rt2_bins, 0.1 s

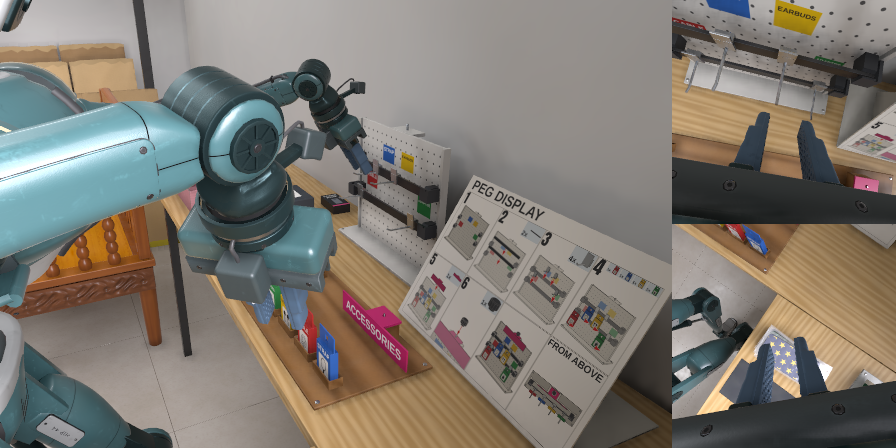R 306 -354 308, 25 34 -91, 79 -61 -1, 22. L 644 216 246, 51 4 -86, 10 -100 1, 30. Base. Camera 196 -765 574, 34 85 -39, 93 -37 0

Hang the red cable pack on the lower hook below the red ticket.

0 128 128 128 128 128 128 204 115 116 122 128 127 127 185 128 128 128
